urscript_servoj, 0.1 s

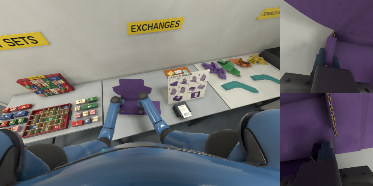R joints -23 10 85 0 -95 28, 462 -56 41, 1 0 -100, -8 -100 0, 0. L joints -8 5 84 -1 -66 3, 548 154 23, 40 -3 -92, -9 -100 0, 13. Torso joints 759. Base. Camera 94 -6 873, 55 -4 -83, -7 -100 0
servoj([-0.3970, 0.1667, 1.4893, -0.0059, -1.6553, 0.4810]) # right
rq_move(255) # right
servoj([-0.1407, 0.0899, 1.4710, -0.0261, -1.1529, 0.0598]) # left
rq_move(220) # left
set_torso([0.759])
set_base([0.000, 0.000, 0.0000])

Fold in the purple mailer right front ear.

servoj([-0.4621, 0.1712, 1.4800, -0.0017, -1.6530, 0.5466]) # right
servoj([-0.1383, 0.0908, 1.4078, -0.0219, -1.0770, 0.0623]) # left
rq_move(246) # left
set_torso([0.758])
set_base([0.000, 0.000, 0.0002])
